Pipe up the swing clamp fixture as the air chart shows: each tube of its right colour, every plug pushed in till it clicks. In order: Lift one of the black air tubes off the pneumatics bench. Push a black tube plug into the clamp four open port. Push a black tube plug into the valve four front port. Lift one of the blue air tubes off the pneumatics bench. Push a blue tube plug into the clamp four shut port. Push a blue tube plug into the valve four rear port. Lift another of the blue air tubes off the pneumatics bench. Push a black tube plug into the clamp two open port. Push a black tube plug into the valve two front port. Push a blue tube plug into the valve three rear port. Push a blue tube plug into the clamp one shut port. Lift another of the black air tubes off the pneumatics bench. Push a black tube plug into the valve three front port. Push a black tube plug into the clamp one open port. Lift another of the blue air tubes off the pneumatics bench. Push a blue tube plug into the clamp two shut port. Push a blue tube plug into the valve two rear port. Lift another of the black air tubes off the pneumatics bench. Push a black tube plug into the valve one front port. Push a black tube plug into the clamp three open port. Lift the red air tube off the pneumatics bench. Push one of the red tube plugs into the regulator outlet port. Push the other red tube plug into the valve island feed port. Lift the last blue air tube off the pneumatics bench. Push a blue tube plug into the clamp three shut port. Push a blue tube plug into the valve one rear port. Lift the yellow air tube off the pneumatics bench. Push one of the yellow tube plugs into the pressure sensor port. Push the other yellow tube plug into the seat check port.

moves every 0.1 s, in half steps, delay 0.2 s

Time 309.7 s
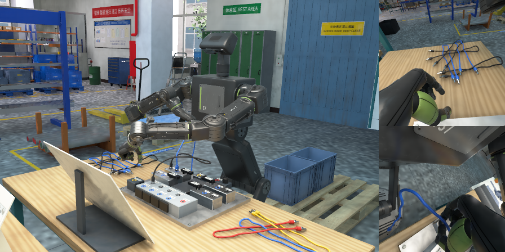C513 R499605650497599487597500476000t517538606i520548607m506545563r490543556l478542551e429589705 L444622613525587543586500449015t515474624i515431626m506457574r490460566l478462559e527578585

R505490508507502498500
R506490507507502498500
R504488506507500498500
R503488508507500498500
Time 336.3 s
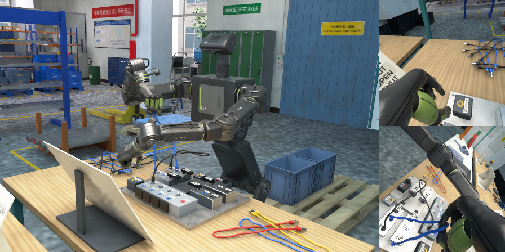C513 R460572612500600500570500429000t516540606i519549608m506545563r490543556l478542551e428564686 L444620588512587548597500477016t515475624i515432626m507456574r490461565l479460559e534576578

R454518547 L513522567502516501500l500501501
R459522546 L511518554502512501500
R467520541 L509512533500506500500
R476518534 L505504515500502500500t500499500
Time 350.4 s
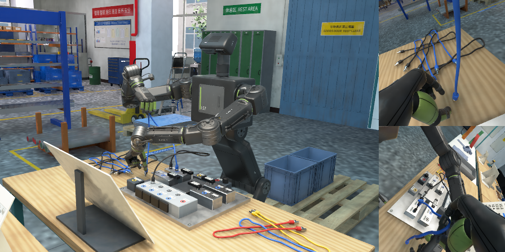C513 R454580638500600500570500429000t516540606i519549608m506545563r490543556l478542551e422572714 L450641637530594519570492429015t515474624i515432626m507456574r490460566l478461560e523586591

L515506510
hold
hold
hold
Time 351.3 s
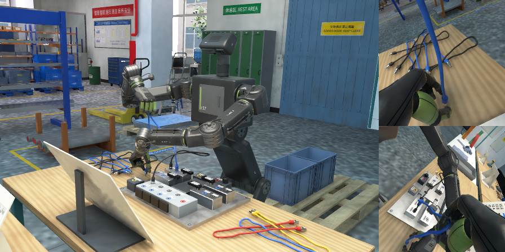C513 R454580638500600500570500429000t516540606i519549608m506545563r490543556l478542551e422572714 L452643639530594518570492429012t515472624i515434626m507456574r490460566l478461560e525587590

Lt500496500i500505500
Lt500496500i501505500
Lt500495500i501506500
Lt500494498i501507498m500500499l500500499
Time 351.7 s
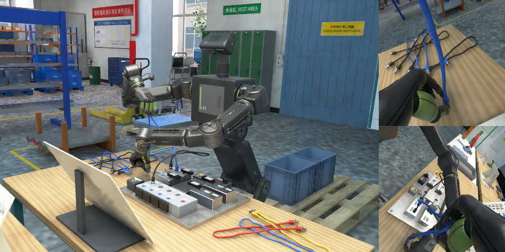C513 R454580638500600500570500429000t516540606i519549608m506545563r490543556l478542551e422572714 L453643639530594518570492429004t515467625i515440626m507456574r490460566l478461560e525587590

Lt501487495i502514494m500500497r500500497l501500497
Lt502481492i503519491
Lm500500497r500500497l501499497
Lt502480493i503519493m500500497r500500497l501499497
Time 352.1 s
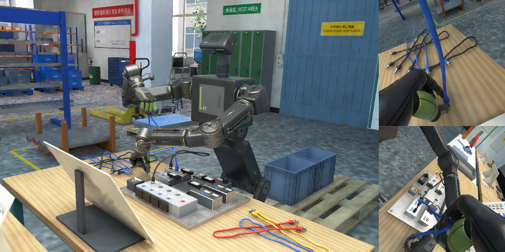C513 R454580638500600500570500429000t516540606i519549608m506545563r490543556l478542551e422572714 L453643639530594518570492429002t515466624i516442625m507456572r491460564l479461558e525587590

Lm500500497
Li504520492m500500497r499500497l500500498
Lt503480492i504521491m500500497r499500497l500500498
R504496501 L501494498t503479492m500500497l500500498
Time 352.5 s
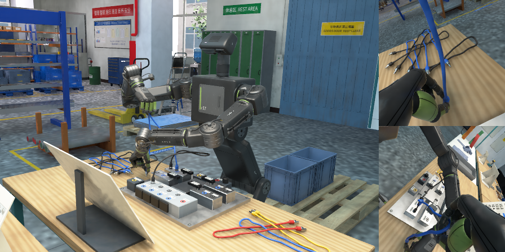C513 R454580638500600500570500429000t516540606i519549608m506545563r490543556l478542551e422572714 L453643640530594518570492429001t515465624i516442626m507456569r491460561l480460555e525587590

R501492509 L495484490t504479492i500522490m500500497r500499498l500499498
R501486513 L492470477t502489496i498511495m500500497r500499498
R514476503 L487460463502498501500t505488495i501513494m500499498l500499499
R526470489 L487456450503496499500t504503503i500497503m499501510r500501509l500502508
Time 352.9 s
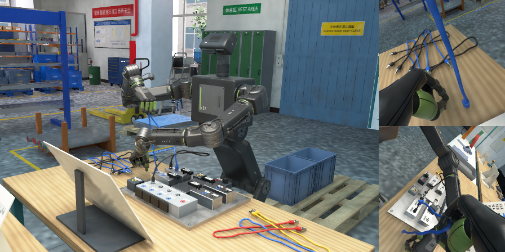C513 R454579639500600500570500429000t516540606i519549608m506545563r490543556l478542551e422572715 L452641638530594518570492429000t511457621i517450623m507456565r490459558l479460552e525586590

R522480487 L493472463t504502503i498498503r500501509
L499490487500498500500t502501502i496500501
Lt502497499i499505498m500499502
Lt502488496i502513495m500500498r500499498l501499498
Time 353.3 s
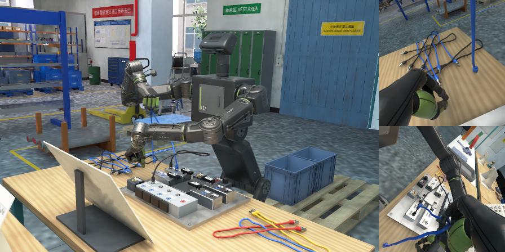C513 R457575637500600500570500429000t516540606i519549608m506545563r490543556l478542551e422569711 L449634630530593520571493430000t514460624i517447626m506457573r490460565l478462559e524583589

Lt501495498i501506498m501500497r500500497
L504498500t501495499m500500497r500500497l501500497
Lm500500497r500500497l500500498
Lt501496499i500505499m500500497l500500498
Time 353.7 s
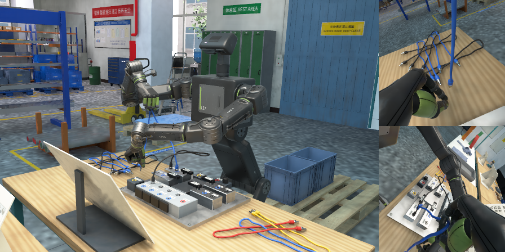C513 R457575638500600500570500429000t516540606i519549608m506545563r490543556l478542551e422570712 L449634631530593520571492430000t514459624i517449626m506457572r490460564l479461558e524583589

Lr500499498l500499499
Li501505498l500499499
Li501503499
Lt501497499i500499500m500500501r500500501l500500501
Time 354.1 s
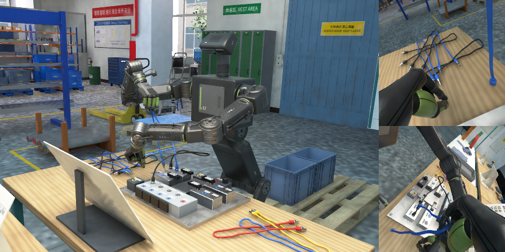C513 R457575638500600500570500429000t516540606i519549608m506545563r490543556l478542551e422570712 L449634630530593520571492430000t514460625i517450625m506457568r490459561l479460555e524583589

Lm500500503r500501503l500501502
Lm500500504r500501503l500501503
Li500499500r500500503
hold
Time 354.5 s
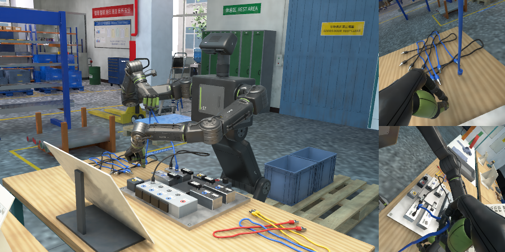C513 R457575638500600500570500429000t516540606i519549608m506545563r490543556l478542551e422570712 L449634630530593520571492430000t514461625i517450625m506457570r490460563l478461557e524583589

hold
Lm500500501
hold
hold
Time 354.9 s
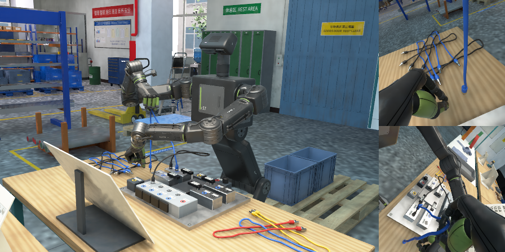C513 R457575638500600500570500429000t516540606i519549608m506545563r490543556l478542551e422570712 L449634630530593520571492430000t514461625i517450625m506457573r490459565l478461558e524583589

hold
Li500498500
Lt501497499
hold
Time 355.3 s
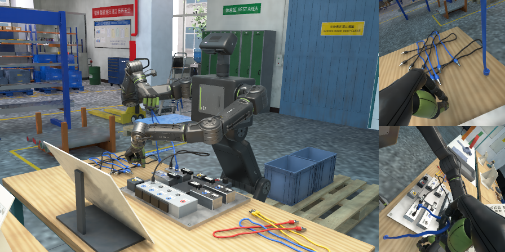C513 R457575638500600500570500429000t516540606i519549608m506545563r490543556l478542551e422570712 L449634630530593520571492430000t514461625i517450625m506457573r490459565l478461558e524583589

hold
Lt501496499i500499500
Lm500500499
hold
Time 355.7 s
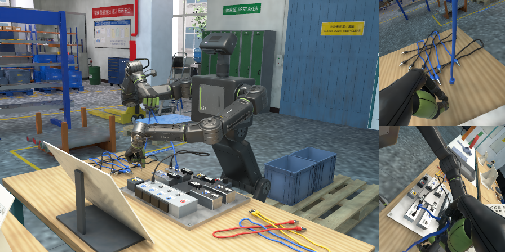C513 R457575638500600500570500429000t516540606i519549608m506545563r490543556l478542551e422570712 L449634630530593520571492430000t514462624i517450625m506457573r490459565l478461558e524583589

Lr500500499
hold
hold
Lt501497499
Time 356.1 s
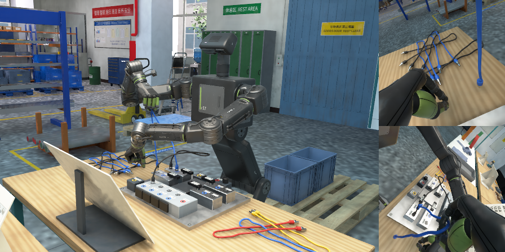C513 R457575638500600500570500429000t516540606i519549608m506545563r490543556l478542551e422570712 L449634630530593520571492430000t514461624i518450625m506457572r490459564l478461558e524583589

hold
hold
hold
Lt501496499
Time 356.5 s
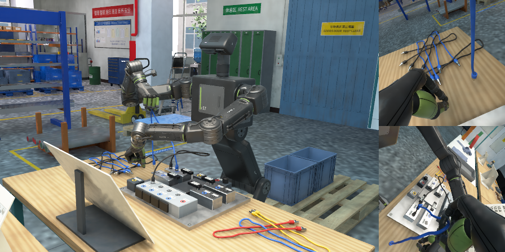C513 R457575638500600500570500429000t516540606i519549608m506545563r490543556l478542551e422570712 L449634630530593520571492430000t514462624i518451625m506457572r490459564l478461558e524583589

hold
Lm500500499l501500499
hold
hold
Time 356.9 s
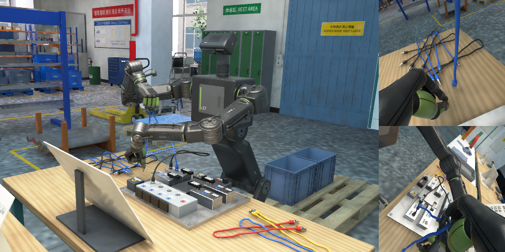C513 R457575638500600500570500429000t516540606i519549608m506545563r490543556l478542551e422570712 L449634630530593520571492430000t514462624i518451625m506457572r490459564l478461558e524583589

Li500498500
hold
hold
Li500498500
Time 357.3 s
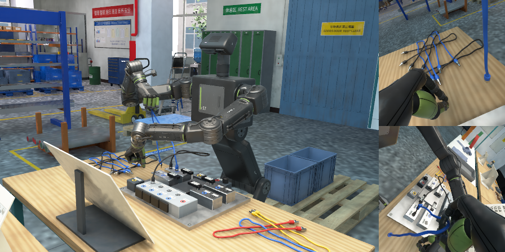C513 R457575638500600500570500429000t516540606i519549608m506545563r490543556l478542551e422570712 L449634630530593520571492430000t514462624i518450625m506457571r490459564l479461557e524583589

Lt500497498
hold
Li500499500
Lt501495499i501500500m500500499r500500499l500499499
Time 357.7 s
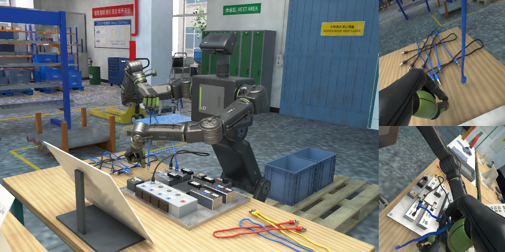C513 R457575638500600500570500429000t516540606i519549608m506545563r490543556l478542551e422570712 L449634630530593520571492430000t514462624i518450625m506457571r490459564l479461557e524583589

Lt501495499m500500498r500500498
Lr500499498l500499498
R507496488 L498488495m500500498r500499498
R512496464 L489474483l500500499
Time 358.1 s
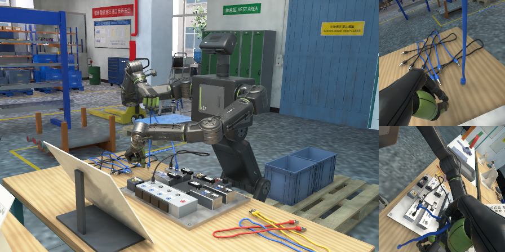C513 R457575638500600500570500429000t516540606i519549608m506545563r490543556l478542551e422570712 L449634630530593520571492430000t514461624i519451625m506457570r490459562l479460556e524583589

R517494446 L480466469502492501500
R517494440 L472470457504478500500
R517494440 L468476451505468498500
R517494440 L466478450507464498500i500499500
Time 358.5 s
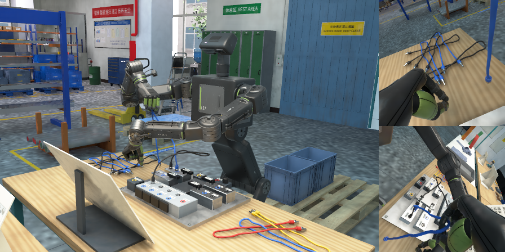C513 R459575628500600500570500429000t516540606i519549608m506545563r490543556l478542551e423568701 L444629624528593524576493436000t514461624i519451625m506457569r490459561l479460555e522580589

R519494441 L468480451507464498500
R517496440 L468480451507464498500
R516494442 L466480450506464500500
R516494442 L466480448506464502500
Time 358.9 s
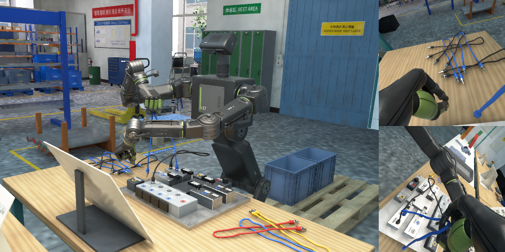C513 R463574614500600500570500429000t516540606i519549608m506545563r490543556l478542551e427566689 L436625614522591536590494458000t514461624i519451625m506457569r490459561l479460555e521577589

R516494448 L468482449506464502500
R514496454 L468482451506464500500t501496499
R512496464 L469480452506464502500
R508496475 L472480451506464502500
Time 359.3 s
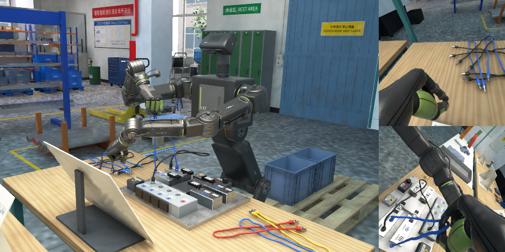C513 R465573604500600501570500429000t516540606i519549608m506545563r490543556l478542551e431564680 L428622604512589544598496480000t514461624i519451625m506457569r490459561l479460555e519575591

R506496485 L476482446506462502500e495482502
R505498493 L483482444507462505500i500498500
R503498499 L498484439507464505500t500497498i500498500
L512486442505464504500i500498500
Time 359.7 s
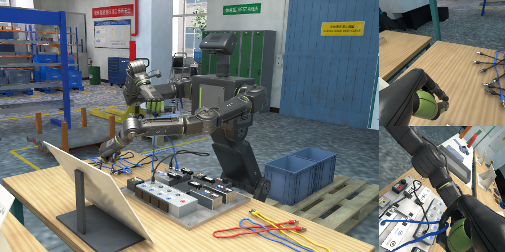C513 R466573599500600500570500429000t516540606i519549608m506545563r490543556l478542551e433563676 L421618593499586550600497508000t514461624i519451625m506457569r490459561l479460555e519572590

L524490443505464504500i500498500
L536492445506464507500i500498500
L546494447504468506500i500498500
L556498451505474504500i500498500e571498455
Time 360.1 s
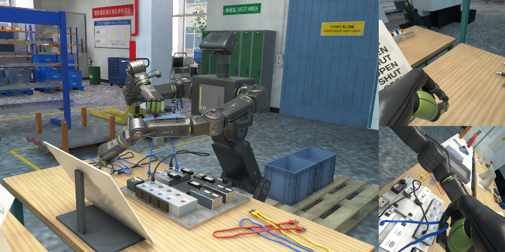C513 R466573598500600500570500429000t516540606i519549608m506545563r490543556l478542551e433563676 L424616578480583551593499538000t514462623i519451625m506457569r490459561l479460555e531574580

L563500449504484501500i500498500
L572500447502494501500i500498500
L580502454i500498500
L587506465500500500500i500498500
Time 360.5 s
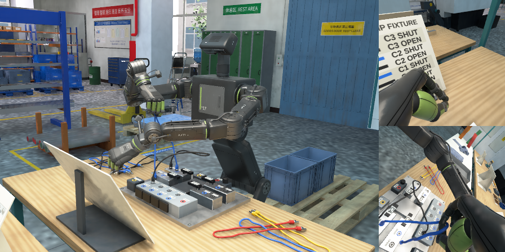C513 R466573598500600500570500429000t516540606i519549608m506545563r490543556l478542551e433563676 L436616566471582550587500550000t514462623i519451625m506457569r490459561l479460555e547574570

L588508483i500498500
L589512498i500498500e584504483
L580512510i500498500e573500488
R501498503 L567510515t501496499i500498500e562502494
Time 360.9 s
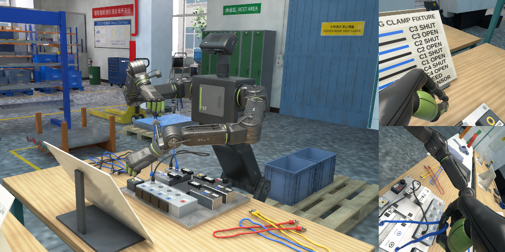C513 R466573598500600500570500429000t516540606i519549608m506545563r490543556l478542551e433563676 L453618561471582549586501550000t514462623i519451625m506457569r490459561l479460555e566575565

L544506515i500498500e539502498
L518502509i500498500e513498499
Li500498500e498498499
Li500498500
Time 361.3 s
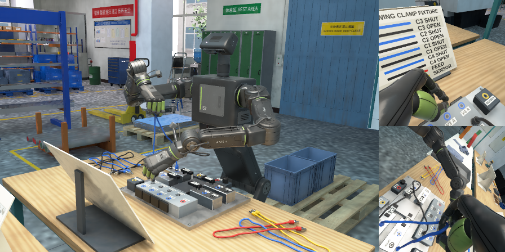C513 R467573598500600500570500429000t516540606i519549608m506545563r490543556l478542551e433563676 L465620563471582549587501550000t514462623i519451625m506457569r490459561l479460555e576575564

Li500498500
Li500498500
Li500498500
R500496506 Li500498500
